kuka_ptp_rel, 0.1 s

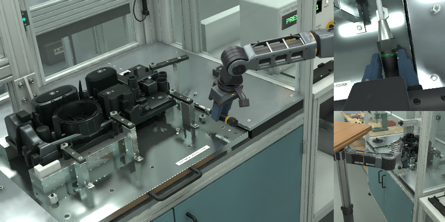R joints 85 86 -94 100 67 -78 64, 786 -397 38, 24 -25 -94, -72 -69 0, 29. Torso joints 321. Camera 766 1138 940, 11 -86 -50, -99 -7 -9

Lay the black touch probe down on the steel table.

PTP_REL {A1 1.92, A2 0.37, A3 0.14, A4 0.83, A5 0.24, A6 -0.21, A7 0.42}
GRIP(0.1)
